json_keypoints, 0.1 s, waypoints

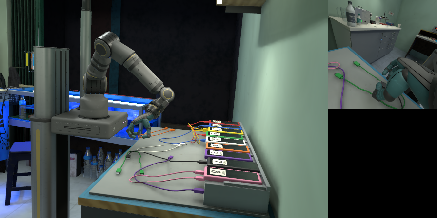R 354 -271 938, 16 -48 -86, -96 -29 -2, 14, tips 14 21 90, 14 58 92, 5 37 62. Base. Camera 618 -1346 1250, -16 97 -17, 98 17 6
{"arm": {"points": [334.4, -213.0, 1041.6, 369.9, -266.0, 938.6, 337.4, -275.8, 938.0], "thumb": [13.9, 20.9, 90.3], "index": [14.1, 58.0, 91.5], "middle": [5.3, 37.0, 61.8]}, "base": [0.0, 0.0, 0.000]}

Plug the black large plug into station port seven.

{"arm": {"points": [320.1, -192.6, 1022.6, 345.4, -249.9, 918.8, 311.1, -254.1, 918.6], "thumb": [13.9, 20.8, 90.1], "index": [13.7, 58.0, 91.9], "middle": [5.1, 37.0, 60.8]}, "base": [0.1, 0.7, 0.000]}
